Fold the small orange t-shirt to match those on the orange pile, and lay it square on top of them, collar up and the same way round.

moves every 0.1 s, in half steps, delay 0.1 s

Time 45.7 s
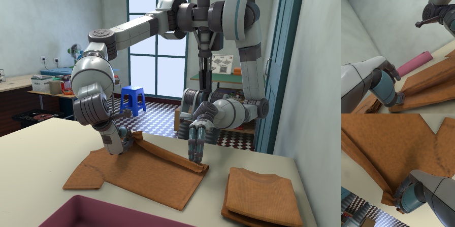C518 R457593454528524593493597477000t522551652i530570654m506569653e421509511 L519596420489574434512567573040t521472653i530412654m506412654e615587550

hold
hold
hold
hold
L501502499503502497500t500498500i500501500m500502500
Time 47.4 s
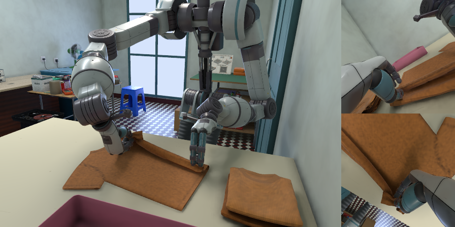C518 R458594454528524593493597477000t522551652i530570654m506569653e421509511 L520599420488583446519555581016t521461653i530423654m506426654e621586542

L501502501507504499500i500504500m500505500
L501502501507504499500t500495500i500504500m500505500
L501504501507504499500t500495500i500504500m500505500
L501502501504502499500t500495500i500505500m500505500
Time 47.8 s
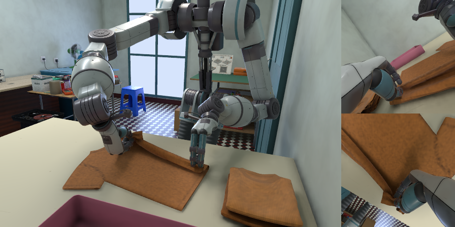C518 R458594454528524593493597477000t522551652i530570654m506569653e421509511 L521599421488586450521551583005t522456653i530428654m506432655e624585539

Lt500495500i500505500m500505500
L500500500t500495500i500505500m500505500
Lt500495500i500505500m500504500
Lt500494500i500506500
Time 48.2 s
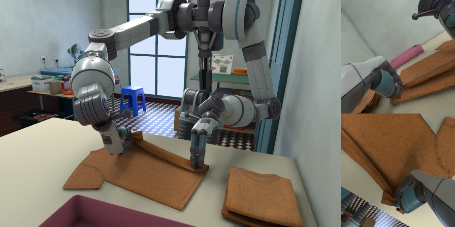C518 R458594454528524593493597477000t522551652i530570654m506569653e421509511 L521600421488587451522550584000t522452654i530432655m506437655e625584538

Lt500497499i500507499
Lt500490497i499507498m500503499
Lt501484495i499511496m501505498
Lt502479493i499512495m501506497
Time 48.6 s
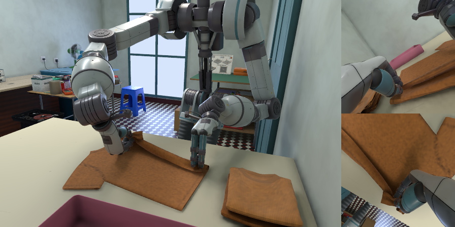C518 R458594454528524593493597477000t522551652i530570654m506569653e421509511 L521600421488587451522550584000t521452655i530434656m505439655e625584538

hold
hold
hold
L501494501504500499500
L504488504510500496500
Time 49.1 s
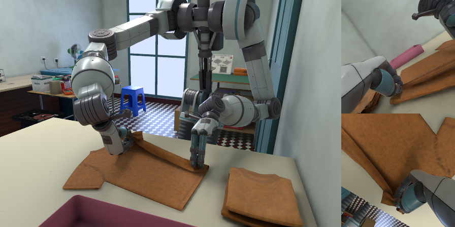C518 R458594454528524593493597477000t522551652i530570654m506569653e421509511 L521600421488587451522550584000t522450654i530433656m506439655e625584538

L505482506513500497500e510492467
L507480507516500497500
L508478509519500497500
L508480512520500496500
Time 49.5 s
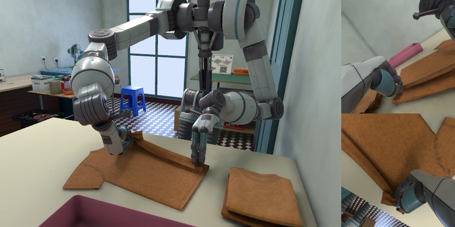C518 R457593454528524593493597477000t522551652i530570654m506569653e421509511 L522597422489590459523543587000t522450654i530433656m506439655e627583533

L509482513522500494500
L509482513523502493500
L509484513523502493500
L509486513523504493500
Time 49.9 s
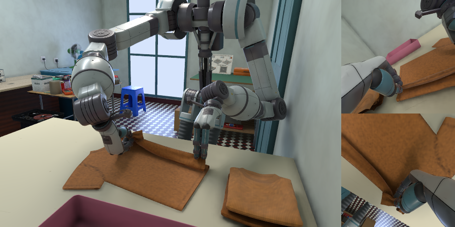C518 R458594454528524593493597477000t522551652i530570654m506569653e421509511 L524593426493596472525529593000t522450654i530432656m506439655e627582526

L512490508522502494500
L514492506520502496500
L514494504517502495500
L513496502514502495500
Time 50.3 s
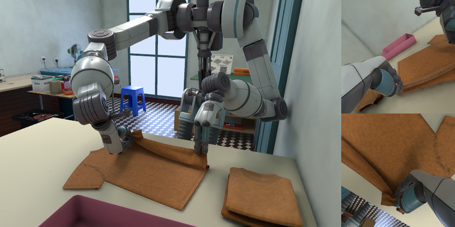C518 R457593454528524593493597477000t522551652i530570654m506569653e421509511 L525591430496599487527514595000t522450654i530432656m506439655e625581520

L511500498510502496500
hold
hold
hold
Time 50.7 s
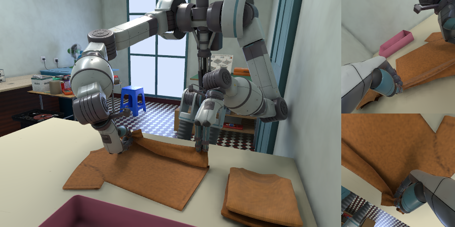C518 R457593455528524593493597477000t522551652i530570654m506569653e421509511 L526590432498600494529507596000t522450654i530432656m506439655e625581517

hold
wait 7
Le494504505
Le475516523
L505504493e454526541
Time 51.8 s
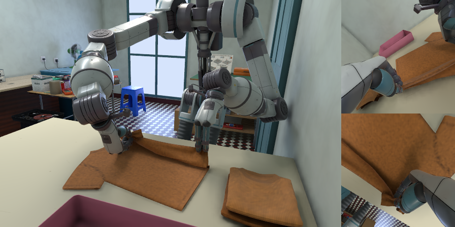C518 R457593454528524593493597477000t522551652i530570654m506569653e421509511 L526590431499600493529507595000t522450654i530432656m506439655e624581517

Le446528548
Le443524548
Le442522546
Le447520542
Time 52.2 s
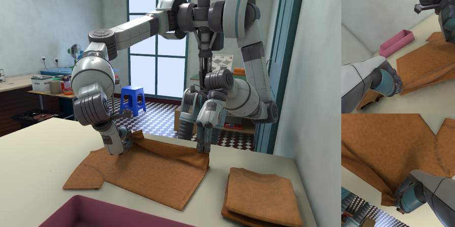C518 R457593454528524593493597477000t522551652i530570654m506569653e421509511 L527590430498600494529506595000t522450654i530432656m506439655e615586526

hold
hold
hold
hold
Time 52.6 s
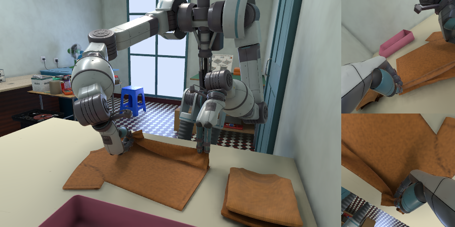C518 R458594454528524593493597477000t522551652i530570654m506569653e421509511 L527590430498600494529506595000t522450654i530432656m506439655e608589531

hold
hold
hold
hold
L504500507499500501500
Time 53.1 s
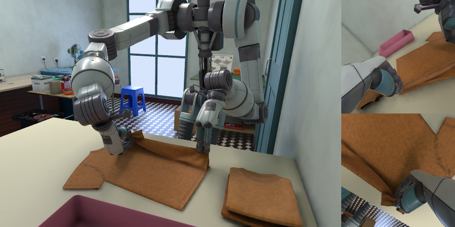C518 R458594454528524593493597477000t522551652i530570654m506569653e421509511 L527590430498600494529506595000t522450654i530432656m506439655e608589531

L508500515494500502500
L511500522491500502500
L511500525491498502500
L513502526490500504500
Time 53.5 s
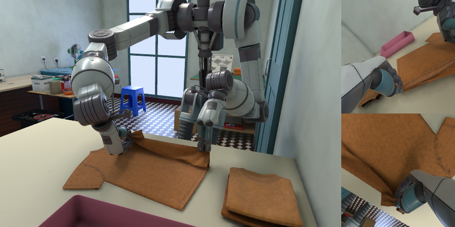C518 R458594454528524593493597477000t522551652i530570654m506569653e421509511 L528590433497599490529511595000t522450654i530432656m506439655e610588536

L513504526490500504500
L513508526487500503500
L511512525487500503500
L510516523490500504500
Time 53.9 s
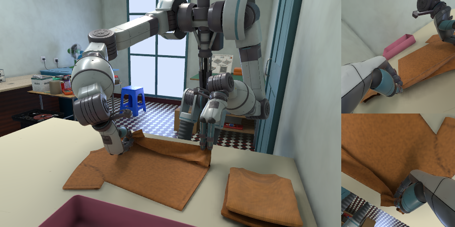C518 R458594454528524593493597477000t522551652i530570654m506569653e421509511 L531592438495598482528519594000t522450654i530432656m506439655e615587546

L507514517491500502500
L504510510
hold
hold
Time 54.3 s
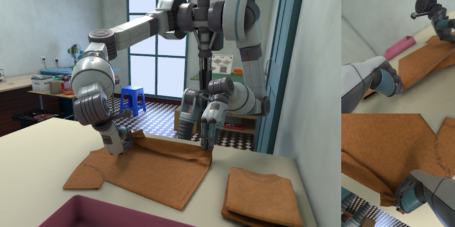C518 R458593454528524593493597477000t522551652i530570654m506569653e421509511 L532594441493597477528524593000t522450654i530432656m506439655e619586554

hold
hold
L500500500499500501500
hold
hold
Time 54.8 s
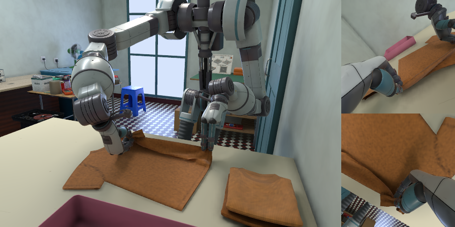C518 R458594454528524593493597477000t522551652i530570654m506569653e421509511 L532594441493597477528524593000t522450654i530432656m506439655e619586555

hold
L496496493506500498500
L494494487510502496500
L493490480514502495500
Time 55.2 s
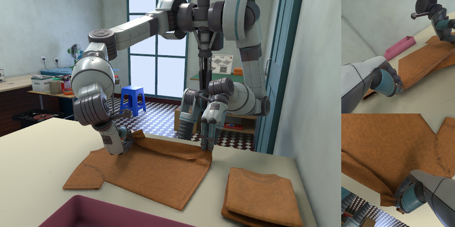C518 R458594454528524593493597477000t522551652i530570654m506569653e421509511 L532594441493597478528523593000t522450654i530432656m506439655e619586554

L491492478517502495500
L490490474519502494500
L489490472520502493500
L488492471523502493500
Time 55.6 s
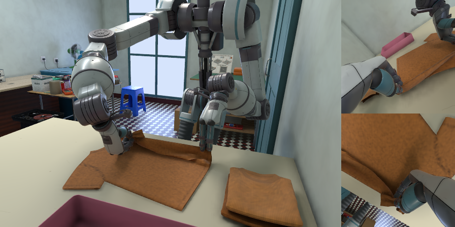C518 R458594454528524593493597477000t522551652i530570654m506569653e421509511 L530592437496599489530512595000t522450654i530432656m506439655e614588542

L488494471525502492500
L488500468525504492500
L486502467525506492500
L485504468525506492500
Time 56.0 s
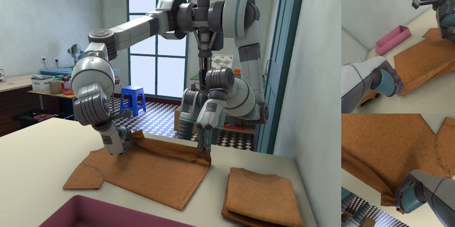C518 R458594454528524593493597477000t522551652i530570654m506569653e421509511 L528591432502600505532495595000t522450654i530432656m506439655e606588526

L485508468525508492500
L486512469525508492500
L486514469523506490500
L487514474522504491500
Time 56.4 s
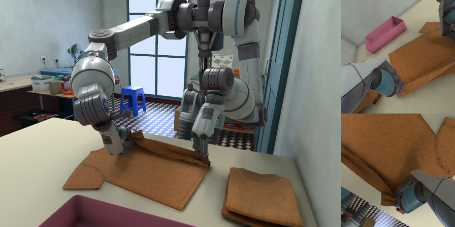C518 R458594454528524593493597477000t522551652i530570654m506569653e421509511 L525593426509597522536476590000t522450654i530432656m506439655e598586511

L489516478520504493500
L491518481516504494500
L492518485515504492500
L495518488513504494500
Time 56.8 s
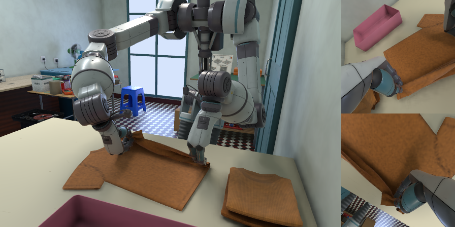C518 R458594454528524593493597477000t522551652i530570654m506569653e421509511 L523596422515592536537461585000t522450654i530432656m506439655e592583501

L494514490512504495500
hold
L499502499
hold
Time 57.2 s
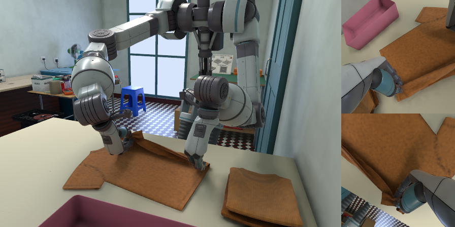C518 R458594454528524593493597477000t522551652i530570654m506569653e421509511 L522599420520588542537453580000t522450654i530432656m506439655e589582497

hold
hold
L499500499m500505497
L497498497t501485495i499511496m500503498
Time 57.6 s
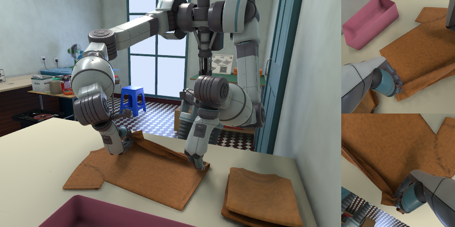C518 R458593454528524593493597477000t522551652i530570654m506569653e421509511 L522599420519589542537454580000t522450654i530432656m506439655e589582497

L497496497t500495498i499505498m500497500
L497494497t500498499i499504498m500496500
L498494494t500502499i500500498m500493500
L496490493t500506499i500497498m500490500
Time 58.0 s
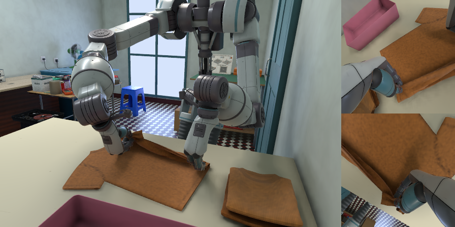C518 R458594454528524593493597477000t522551652i530570654m506569653e421509511 L522598420519589542537454580000t521451654i530432656m506437655e589581496

L495480494497498503500t500510499i500492498m500488500
L492468494493498504500t500512499i500488499m500489500
L489462497490498504500t500510500i500489501m500491500
L487464498490498504500m500494500
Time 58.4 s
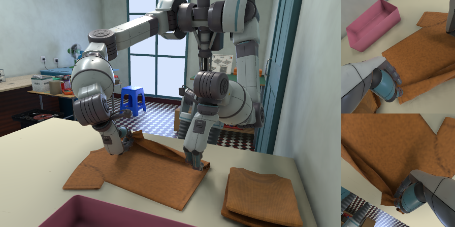C518 R458594454528524593493597477000t522551652i530570654m506569653e421509511 L521595418518590540537456582014t521459653i530425653m506424654e588581495

L486468502490498504500
L486470505490498504500
L487474509488498505500
L486476515484498506500
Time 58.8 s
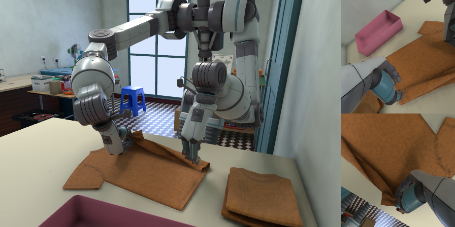C518 R458594454528524593493597477000t522551652i530570654m506569653e421509511 L518588418515593534537463585026t521465653i530419655m506419654e587581495

L479478524483496507500
L470478532480496507500
L459482542478496509500
L449482548478496509500e512510529
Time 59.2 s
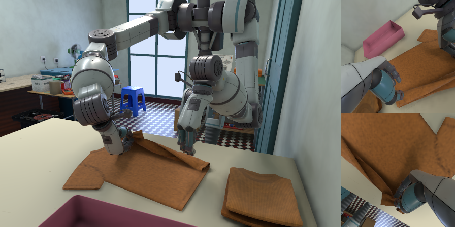C518 R458594454528524593493597477000t522551652i530570654m506569653e421509511 L513583422509597523536476590026t521465653i530419655m506419654e587583500

L443484556478496509500e520504517
L441484557477496507500e510506520
L438488560478496509500e492512536
L437488561478496509500e485512537
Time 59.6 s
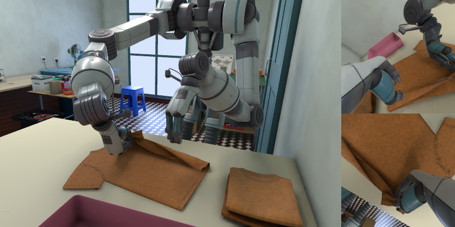C518 R458593454528524593493597477000t522551652i530570654m506569653e421509511 L502580432504600507535493594026t521465653i530419655m506419654e590585505

L437488559478496509500e502504514
L441494557480496507500e510502505
L450496550480496507500e502504514
L455500546481496509500e493508531
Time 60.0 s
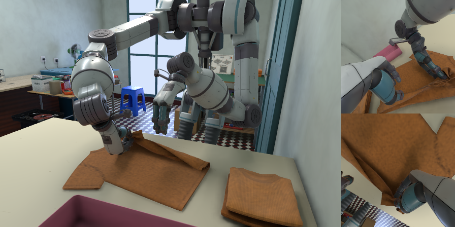C518 R457594454528524593493597477000t522551652i530570654m506569653e421509511 L489577443498600491531509594026t521465653i530419655m506419654e589586509

L458502543483496507500e494508529
L459502539484496506500e500502506
L464504535483498505500e508496485
L468508531484498503500e506498492
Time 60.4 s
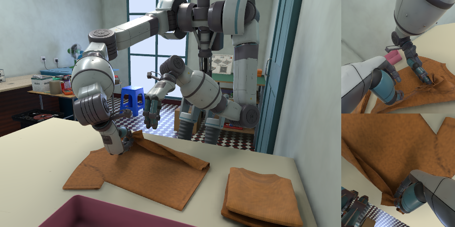C518 R458593454528524593493597477000t522551652i530570654m506569653e421509511 L480577452494597478528523593026t521465653i530418655m506419654e588588514

L470510529486498505500e498504510
L468508531486496505500e492506521
L470514532486496505500
L473512527486498505500
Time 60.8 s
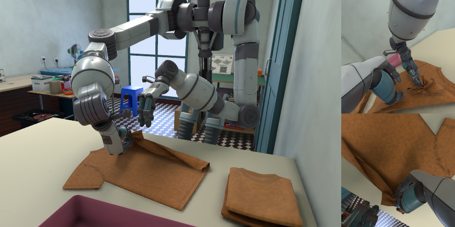C518 R458594453528524593493597477000t522551652i530570654m506569653e421509511 L474579457491594467525534591026t521465653i530418655m506419654e588588514

L485510516490498504500
hold
L501502499500500500500
hold
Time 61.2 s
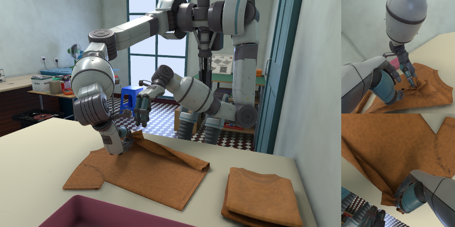C518 R458594454528524593493597477000t522551652i530570654m506569653e421509511 L470580461490591460522541588026t521465653i530418655m506419654e587589518

L500500500
hold
L499504499
L499512496
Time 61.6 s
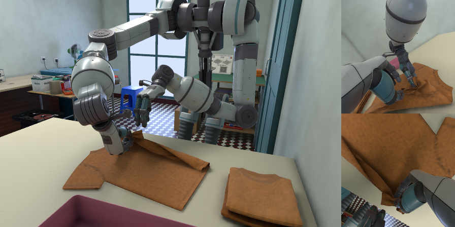C518 R458594454528524593493597477000t522551652i530570654m506569653e421509511 L470580461490591461523541588026t521465653i530418655m506419654e587589518

L498518494
L496520493
L496520493
L498522491
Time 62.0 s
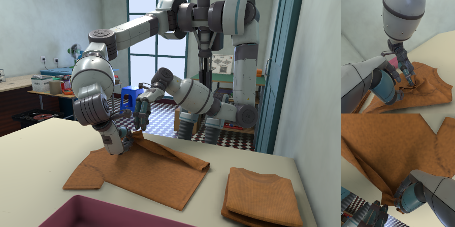C518 R458594454528524593493597477000t522551652i530570654m506569653e421509511 L470584459490591461523541589026t521465653i530418655m506419654e588589518

L498522491e509498492
L498520491
L496516493
L498516494500502500500
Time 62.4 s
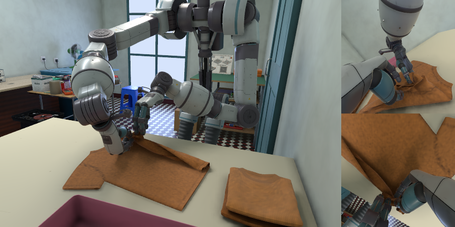C518 R458593454528524593493597477000t522551652i530570654m506569653e421509511 L469588458490591461523541588026t521465653i530418655m506419654e589588517

hold
hold
hold
Lt500497500i500504500m500503500
Lt500495500i500505500m500505500
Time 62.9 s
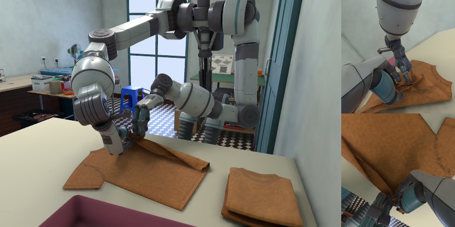C518 R458593454528524593493597477000t522551652i530570654m506569653e421509511 L469590457490591461523541588026t521465653i530418655m506419654e590588517

Li500505500
Lt500496500i500505500m500505500
Lt500497500i500505500m500505500
Lt500497500i500505500m500505500
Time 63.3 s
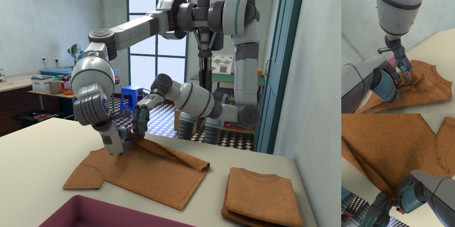C518 R458594454528524593493597477000t522551652i530570654m506569653e421509511 L469590457490591461523541588016t521460653i530424655m506424654e590588517

Lt500497500i500506500m500505500
Lt500497500i500506500m500505500
Lt500496500i500506500m500505500
Lt500496500i500506500m500505500
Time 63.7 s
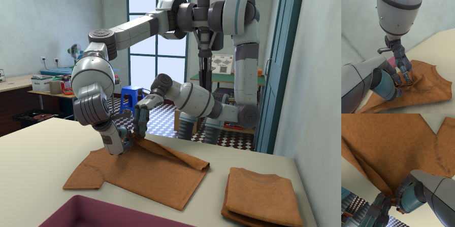C518 R458594454528524593493597477000t522551652i530570654m506569653e421509511 L469590457490591461523541588006t522457653i530431655m506430654e590588517

Lt500496500i500506499m500505500
Lt500496500i500506499m500505500
Lt500495500m500505500
Lt500494500
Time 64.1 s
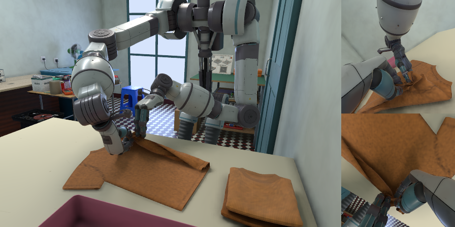C518 R458594454528524593493597477000t522551652i530570654m506569653e421509511 L469590457490591461523541588000t522454654i530435655m506436655e590588517

Lt500496498i499505498m500501499
Lt501489497i499509497m500503499
Lt501484495i499513496m501505498
Lt502482494i499514495m501505498
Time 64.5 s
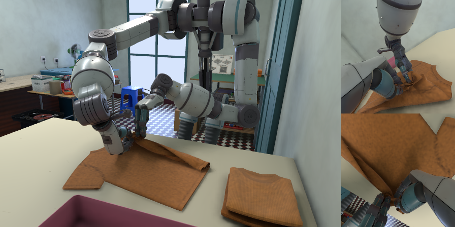C518 R458594454528524593493597477000t522551652i530570654m506569653e421509511 L469590457490591461523541588000t521454654i530436655m506439654e590588517

Lt502482494
Lm500505497
hold
hold
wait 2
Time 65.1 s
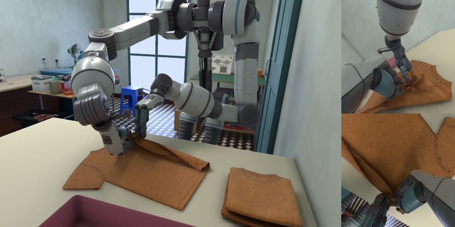C518 R458594454528524593493597477000t522551652i530570654m506569653e421509511 L469590457490591461523541588000t521454654i530436655m506440654e590588517

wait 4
R500498500t501509497i499492497m500499500
Rt500499499i500500499m500505501
R500496500t500488501i500508500m500510501
R500496500t500484502i500511501m500512501
R500496500t500485502i500510501
